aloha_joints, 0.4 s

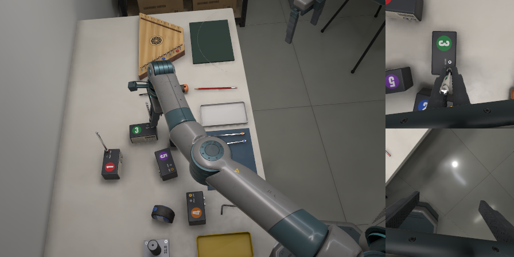R joints 98 39 -82 70 -89 104 -148, 721 -335 212, 0 0 -100, 0 -100 0, 128. L joints 91 14 -98 35 83 -86 -91, 849 275 73, 9 22 -97, 92 -39 0, 10. Torso joints 628. Camera 228 550 1126, 41 -30 -86, -64 -77 -4
[1.586, 0.239, -1.709, 0.608, 1.450, -1.495, -1.594, 0.08, 1.705, 0.673, -1.439, 1.228, -1.546, 1.807, -2.576, 1.00, 0.628]

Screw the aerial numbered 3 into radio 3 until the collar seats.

[1.582, 0.446, -1.676, 0.940, 1.473, -1.326, -2.359, 0.00, 1.702, 0.671, -1.440, 1.224, -1.547, 1.804, -2.578, 1.00, 0.629]
